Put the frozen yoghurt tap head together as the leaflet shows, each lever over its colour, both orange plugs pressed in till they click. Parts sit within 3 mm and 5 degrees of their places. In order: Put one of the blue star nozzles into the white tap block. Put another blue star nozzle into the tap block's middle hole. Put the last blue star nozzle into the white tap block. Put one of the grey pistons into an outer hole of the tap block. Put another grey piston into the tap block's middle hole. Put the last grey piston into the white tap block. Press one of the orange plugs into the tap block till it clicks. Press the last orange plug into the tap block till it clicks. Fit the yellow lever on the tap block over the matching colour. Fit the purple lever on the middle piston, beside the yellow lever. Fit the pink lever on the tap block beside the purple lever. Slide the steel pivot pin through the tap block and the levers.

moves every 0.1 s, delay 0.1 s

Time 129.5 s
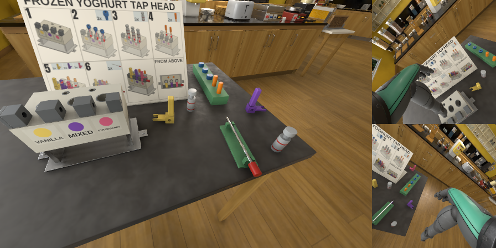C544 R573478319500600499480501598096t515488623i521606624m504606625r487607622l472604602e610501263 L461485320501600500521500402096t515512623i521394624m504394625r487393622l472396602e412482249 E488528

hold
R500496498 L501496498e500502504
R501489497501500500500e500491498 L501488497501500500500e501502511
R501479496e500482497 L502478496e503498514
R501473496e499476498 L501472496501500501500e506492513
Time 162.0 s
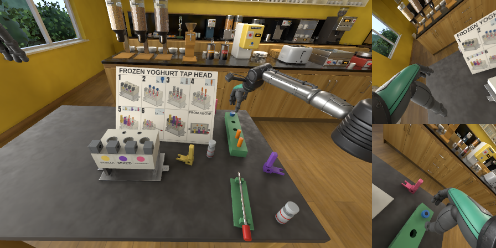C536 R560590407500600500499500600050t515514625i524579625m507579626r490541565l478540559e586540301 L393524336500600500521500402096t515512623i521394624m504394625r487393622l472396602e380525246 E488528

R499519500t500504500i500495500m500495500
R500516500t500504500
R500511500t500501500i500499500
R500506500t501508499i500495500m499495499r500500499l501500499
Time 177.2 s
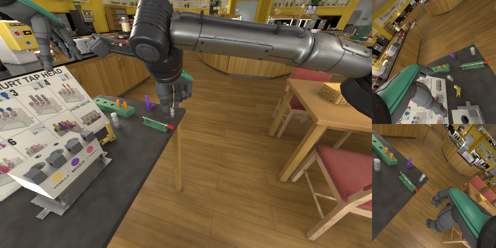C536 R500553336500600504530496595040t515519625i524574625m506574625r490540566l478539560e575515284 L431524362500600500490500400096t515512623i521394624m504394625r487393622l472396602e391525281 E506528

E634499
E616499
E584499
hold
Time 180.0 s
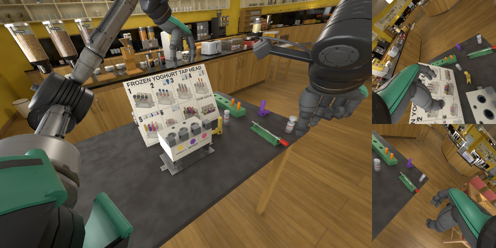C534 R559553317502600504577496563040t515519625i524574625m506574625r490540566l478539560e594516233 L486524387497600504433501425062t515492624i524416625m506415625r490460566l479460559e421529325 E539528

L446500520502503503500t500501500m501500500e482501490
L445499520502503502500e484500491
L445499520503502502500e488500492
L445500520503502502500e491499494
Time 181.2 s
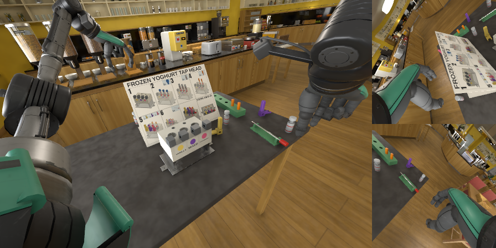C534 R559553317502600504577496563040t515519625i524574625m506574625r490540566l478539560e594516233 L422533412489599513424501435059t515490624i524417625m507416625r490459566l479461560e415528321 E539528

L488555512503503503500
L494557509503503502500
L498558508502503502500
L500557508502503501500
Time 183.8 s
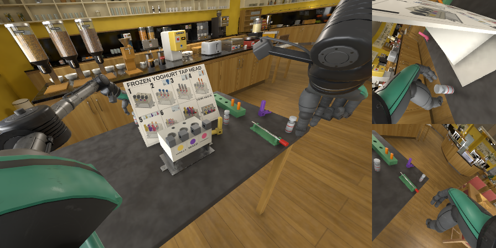C534 R559553317502600504577496563040t515519625i524574625m506574625r490540566l478539560e594516233 L417590422485596522418500442046t515484624i524424625m507423625r490459566l479461560e407542317 E539528

Lt500496500i500505500m500505500
Lt500496500i500505500m500505500
Lt500496500i500505500m500505500
Lt500496500i500505500m500505500
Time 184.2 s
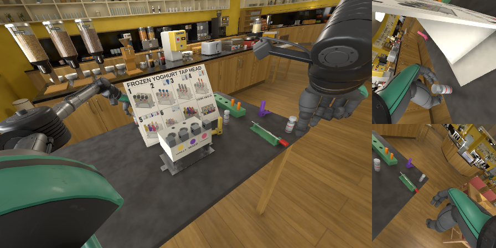C534 R559553317502600504577496563040t515519625i524574625m506574625r490540566l478539560e594516233 L417591422485596522418500442035t515479624i524430625m507430625r490459566l479461560e407542317 E539528

Lt500496500i500505500m500505500
Lt500496500i500505500m500505500
Lt499496500i500505500m500505500
Lt499496500i500505500m500505500
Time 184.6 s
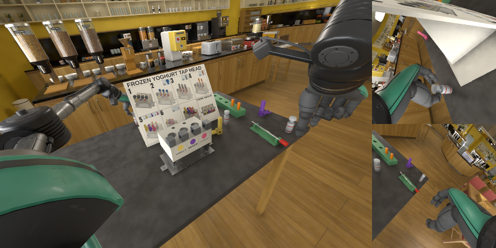C534 R559553317502600504577496563040t515519625i524574625m506574625r490540566l478539560e594516233 L417591422485596522418500442024t516474624i524436625m507436625r490459566l479461560e407542317 E539528

Lt499500500i500505500m499500500
Li500505500
Lt500494499i499502499m500503499
Lt502484496i499505498m500508497r500500498l500499498
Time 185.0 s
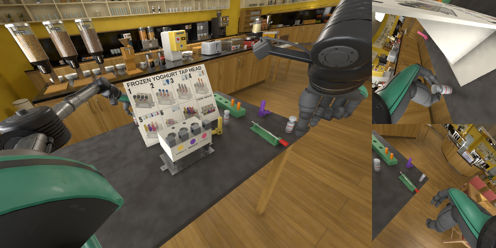C534 R559553317502600504577496563040t515519625i524574625m506574625r490540566l478539560e594516233 L417591422485596522418500442021t514475625i524441626m506437625r490459566l479461560e407542317 E539528

L500499500t502482495r500500497l501500497
L500496500t502482495i499507498m499509497l501500497
L500488499t502482495i498508497m499510496r500500497l501499497
L499480498r500500497l501500497
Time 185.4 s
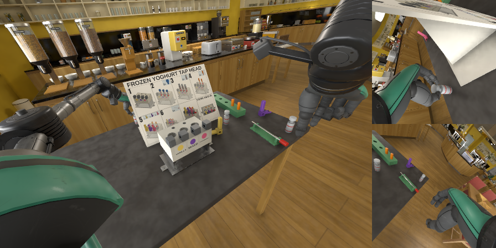C534 R559553317502600504577496563040t515519625i524574625m506574625r490540566l478539560e594516233 L417590422485596522418500442018t515471624i524441625m506438626r490460563l479461557e407542317 E539528

L496470493r500500497l500500498
L491464488r500500497l500500498
L483461478500501500500
L478461471t501481494i499508497m500510496r500499497l500499498
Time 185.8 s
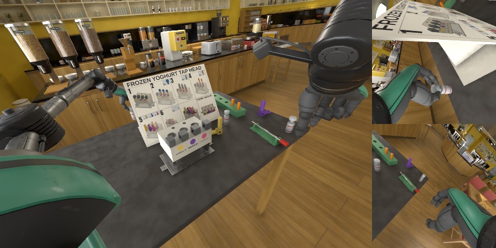C534 R559553317502600504577496563040t515519625i524574625m506574625r490540566l478539560e594516233 L414578418484596522418500442017t515471624i523441625m505438625r490460560l479460554e402538312 E539528

L475462466t501478493i499509497m500511495
L476463465t502476492i498510496m500513494
L481464462499500499500t502475491i498511496r500499499l500499499
L489466458499501499500e479490466
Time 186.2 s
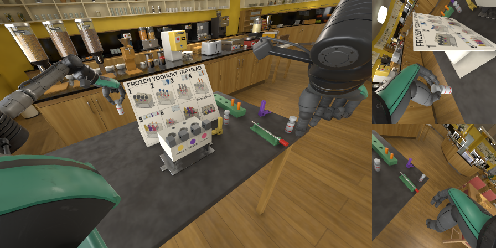C534 R559553317502600504577496563040t515519625i524574625m506574625r490540566l478539560e594516233 L404562405484596523418500443017t515471624i524442625m506438625r490459557l479459552e392531300 E539528

L502471455r499499499l500499499
L515478453
L528486455
L537493458499501499500
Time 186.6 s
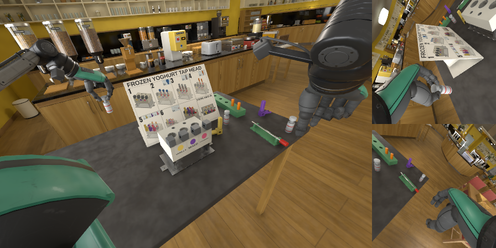C534 R559553317502600504577496563040t515519625i524574625m506574625r490540566l478539560e594516233 L406551387484596523418500443016t515471624i524442625m506438625r490458556l478458551e384528283 E539528

L543498461
L544500462
L544500462499501499500
L544499462
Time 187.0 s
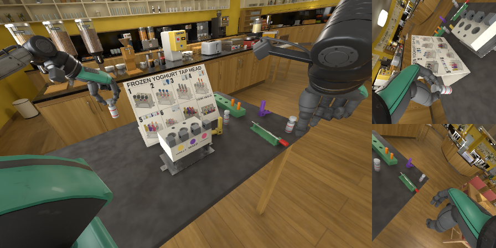C534 R559553317502600504577496563040t515519625i524574625m506574625r490540566l478539560e594516233 L423550371484596523417500444016t515471624i524442625m506438625r490458556l478458551e382525272 E539528

L545499463
L545500464499501499500
L546501466
L548502470
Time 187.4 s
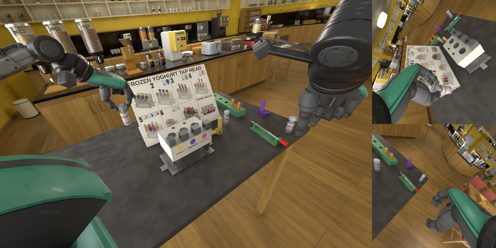C534 R559553317502600504577496563040t515519625i524574625m506574625r490540566l478539560e594516233 L441550356484596523417500445016t515471624i524442625m506438625r490458556l478458551e381523267 E539528

L551504476499501499500
L553506483
L554508491
L552509498499501500500
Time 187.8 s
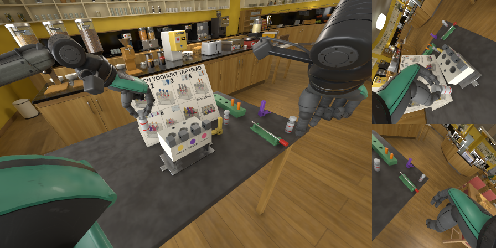C534 R559553317502600504577496563040t515519625i524574625m506574625r490540566l478539560e594516233 L462552348485596523416500445016t515471624i524442625m506438625r490458556l478458551e384521277 E539528

L541508502
L528505504
L514502503
hold
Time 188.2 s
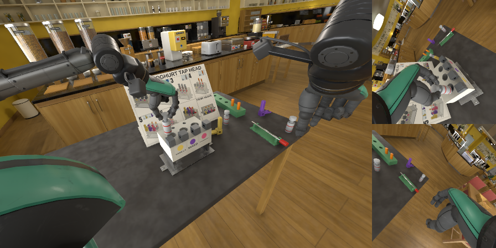C534 R559553317502600504577496563040t515519625i524574625m506574625r490540566l478539560e594516233 L477555348485596522416500446016t515471624i524442625m506438625r490458556l478458551e388522291 E539528

hold
Lm500514493r500499499
hold
hold
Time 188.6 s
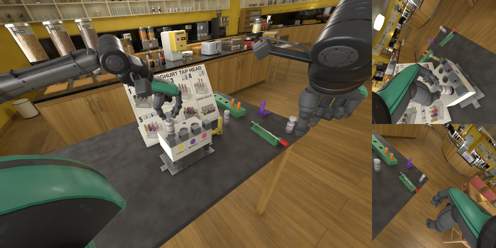C534 R559553317502600504577496563040t515519625i524574625m506574625r490540566l478539560e594516233 L478555349486596522416500446016t515471624i524442625m507438625r490457556l478458551e388523291 E539528

hold
hold
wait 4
L499503501501500500500
L498507502502500499500
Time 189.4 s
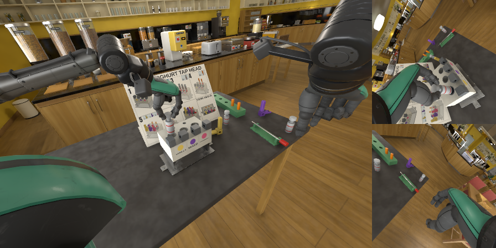C534 R559553317502600504577496563040t515519625i524574625m506574625r490540566l478539560e594516233 L478555349486596522416500446017t515471624i524442625m507438625r490457556l478458551e388522291 E539528

L498510501502500499500
L499511500
L500514499
L500517500
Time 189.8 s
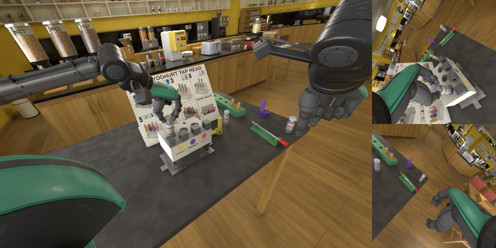C534 R559553317502600504577496563040t515519625i524574625m506574625r490540566l478539560e594516233 L477559350486596525416502446017t515471624i524442625m507438625r490457556l478458551e387521288 E539528

L500519500
L500519499e499502499
L500516499
L500511499
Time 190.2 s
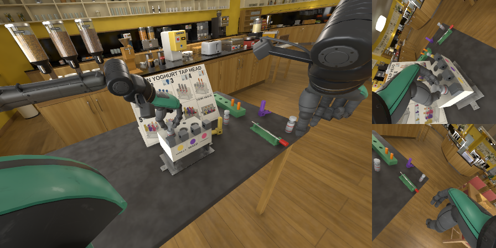C534 R559553317502600504577496563040t515519625i524574625m506574625r490540566l478539560e594516233 L477567349486596524416502446017t515471624i524442625m507438625r490457556l478458551e387521288 E539528

L499506500
hold
hold
hold
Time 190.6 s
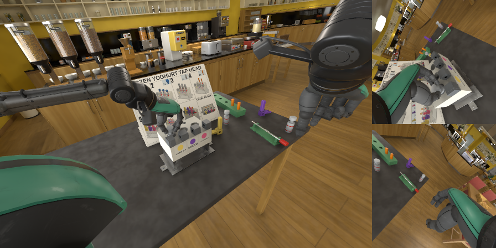C534 R559553317502600504577496563040t515519625i524574625m506574625r490540566l478539560e594516233 L477570350486596525416502446017t515471624i524442625m507438625r490457556l478458551e387521288 E539528

Lt501488497i499505499m499508497
Lt500501500i500501500m500501500
Li500499500m500499500
Lt500501500i500498500m500498500
Lt500501500i500497500m500498500
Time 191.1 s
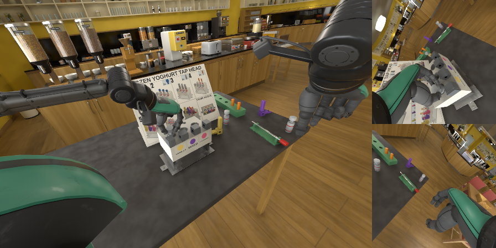C534 R559553317502600504577496563040t515519625i524574625m506574625r490540566l478539560e594516233 L477570350486596525416502446021t515473624i525440625m507436626r490457556l478458551e387521288 E539528

Lt500502500i500497500m500498500
Lt500507500i500490500m500492500r500501504l500501503
Li499489500
Lt500504500r500502507l501502506
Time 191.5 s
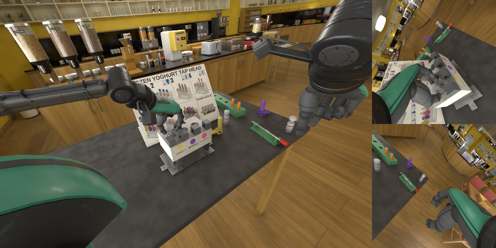C534 R559553317502600504577496563040t515519625i524574625m506574625r490540566l478539560e594516233 L477569350486596525416502446034t515479624i524431625m507429626r490458559l478459553e387521288 E539528

Lm499498500
Lr500499503l500500503
Lr500500502l500500502
Lr500500502
Lr500501502
